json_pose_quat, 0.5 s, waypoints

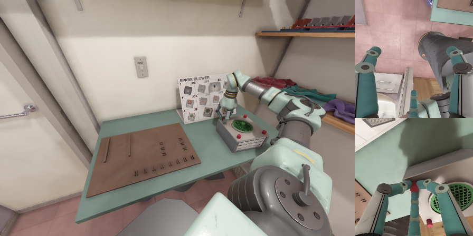R 327 -650 106, 1 0 -100, -98 -19 -1, 10, tips 0 -13 145, 12 8 145, -10 8 145. L 318 268 346, 0 0 -100, 22 -98 0, 142, tips 0 82 147, 71 -41 147, -71 -41 147. Base. Head -42 36. Camera 86 -57 529, 60 -54 -59, -67 -74 0
{"right": {"position": [0.327, -0.650, 0.106], "rotation": [0.001, -0.771, 0.637, -0.003], "gripper": 0.010, "thumb": [0.000, -0.013, 0.145], "index": [0.012, 0.008, 0.145], "middle": [-0.010, 0.008, 0.145]}, "left": {"position": [0.318, 0.268, 0.346], "rotation": [0.000, -0.994, -0.109, 0.001], "gripper": 0.142, "thumb": [0.000, 0.082, 0.147], "index": [0.071, -0.041, 0.147], "middle": [-0.071, -0.041, 0.147]}, "base": [0.000, 0.000, 0.000], "head": [-0.731, 0.628]}

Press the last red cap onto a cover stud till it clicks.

{"right": {"position": [0.326, -0.650, 0.095], "rotation": [0.002, -0.771, 0.637, 0.001], "gripper": 0.008, "thumb": [0.000, 0.006, 0.134], "index": [-0.013, -0.008, 0.127], "middle": [0.014, -0.008, 0.127]}, "left": {"position": [0.319, 0.266, 0.347], "rotation": [0.000, -0.994, -0.105, 0.003]}}
